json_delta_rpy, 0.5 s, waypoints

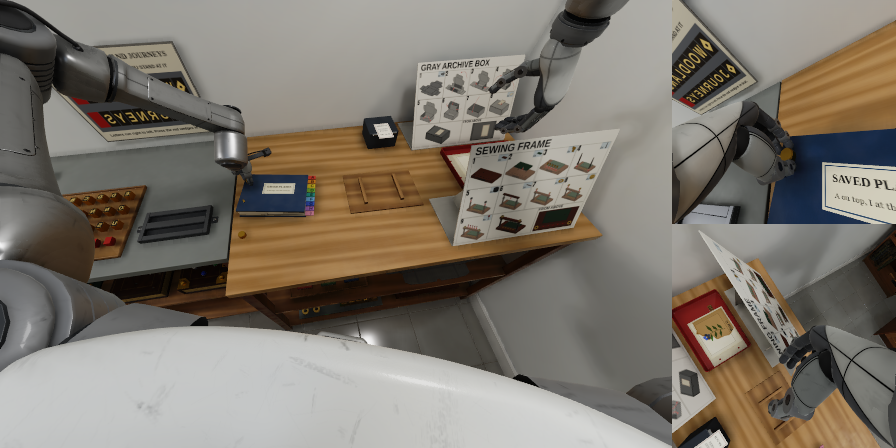R 666 -275 1235, 54 36 -76, -53 -55 -64, 60, tips 12 13 134, 25 88 135, 7 89 136, -11 89 131. L 625 404 932, 0 1 -100, -75 -66 -1, 16, tips 16 -35 134, 26 -67 136, 6 -67 135, -11 -46 61. Base. Head 9 57. Camera 125 11 1512, 53 9 -84, 16 -99 0

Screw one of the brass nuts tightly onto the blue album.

{"right": {"position": {"x": 0.0, "y": 0.2, "z": 0.1}, "rotation": {"roll": -0.1, "pitch": 0.0, "yaw": 0.0}, "thumb": {"thumb_x": -0.4, "thumb_y": 0.1, "thumb_z": 0.0}, "index": {"index_x": 0.0, "index_y": -0.1, "index_z": 0.0}, "middle": {"middle_x": 0.0, "middle_y": -0.4, "middle_z": 0.1}, "ring": {"ring_x": 0.0, "ring_y": -0.4, "ring_z": -0.1}}, "left": {"position": {"x": 1.0, "y": -0.5, "z": 3.2}, "rotation": {"roll": -0.7, "pitch": 0.0, "yaw": 15.0}, "grip": 0.19, "thumb": {"thumb_x": 0.0, "thumb_y": 1.2, "thumb_z": 0.0}, "index": {"index_x": 0.3, "index_y": -2.5, "index_z": 0.2}, "middle": {"middle_x": 0.0, "middle_y": -1.2, "middle_z": 0.0}, "ring": {"ring_x": 0.1, "ring_y": 0.6, "ring_z": 0.5}}}
